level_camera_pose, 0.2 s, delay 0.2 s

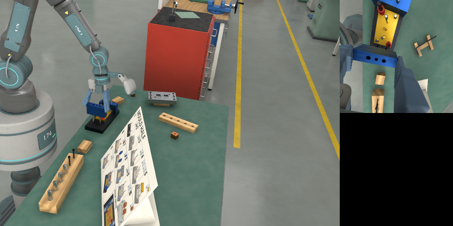R -209 802 1261, 11 99 -3, 96 -11 -27, 89. Base. Camera 924, 6 53 84, 99 -11 0
R448700565511599497596489473089 B500500500

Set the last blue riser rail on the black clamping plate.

R448704566511599497596489473080
